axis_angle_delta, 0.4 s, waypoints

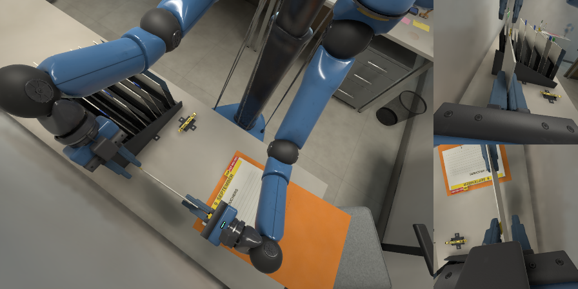R 702 68 305, -11 49 -87, 98 20 -2, 22. L 654 214 226, 19 -97 -17, -98 -20 5, 6. Base. Camera 681 260 760, -34 -19 -92, -69 71 11

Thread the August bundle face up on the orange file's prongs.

right position: -0.4 1.1 -1.5; rotation: -0.42 0.69 0.59 0.4
left position: 1.6 -0.5 -0.2; rotation: 0.44 -0.90 -0.04 1.8; gripper: 0.0
base: 0.0 0.0 0.0
